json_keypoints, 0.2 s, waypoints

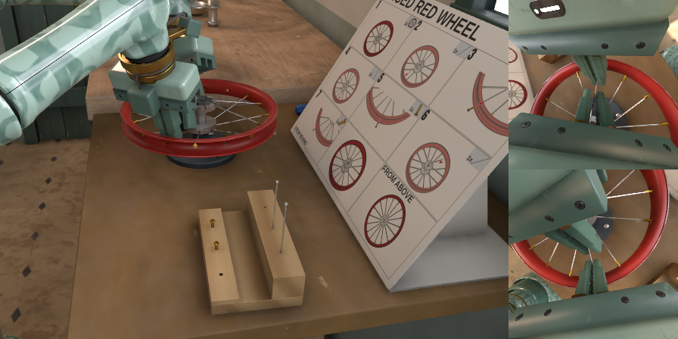R 536 132 76, 4 34 -94, 99 -12 0, 3. L 542 168 79, 27 -46 -85, -90 18 -39, 10. Base. Camera 806 -489 406, -19 84 -50, 97 24 3
{"right": {"points": [531.4, 91.0, 188.2, 524.8, 133.3, 75.6, 547.3, 130.7, 75.5]}, "left": {"points": [509.9, 223.2, 180.4, 528.6, 170.7, 73.1, 556.0, 165.3, 84.8]}, "base": [0.0, 0.0, 0.000]}

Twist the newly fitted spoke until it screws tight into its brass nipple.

{"right": {"points": [532.9, 90.7, 188.2, 526.9, 132.2, 75.3, 546.8, 130.1, 75.3]}, "left": {"points": [592.7, 214.0, 176.0, 526.6, 168.3, 85.6, 553.2, 168.5, 71.1]}, "base": [0.4, -0.2, 0.000]}
